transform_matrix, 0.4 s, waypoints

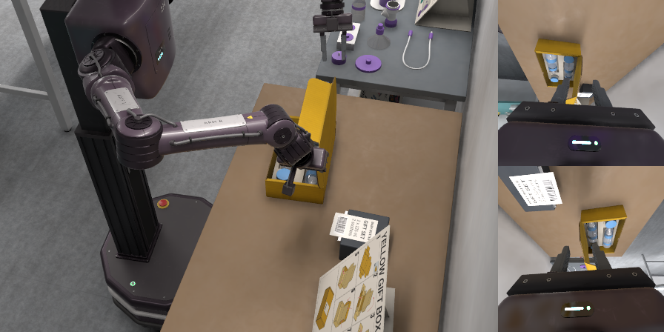R 564 -221 253, 14 51 -85, -99 11 -9, 44. L 569 215 253, 13 -51 -85, 99 9 10, 44. Base. Camera 702 -1285 1456, -18 64 -74, 98 21 -6
right matrix: -0.045 -0.990 0.135 0.564 -0.856 0.108 0.505 -0.221 -0.515 -0.093 -0.852 0.253; gripper: 0.044
left matrix: -0.030 0.991 0.132 0.569 0.855 0.094 -0.510 0.215 -0.518 0.097 -0.850 0.253; gripper: 0.044
base: 0.000 0.000 0.000

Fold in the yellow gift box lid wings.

right matrix: 0.045 -0.994 0.101 0.575 -0.848 0.015 0.529 -0.209 -0.528 -0.110 -0.842 0.228; gripper: 0.047
left matrix: 0.060 0.994 0.096 0.579 0.847 0.000 -0.532 0.202 -0.529 0.113 -0.841 0.229
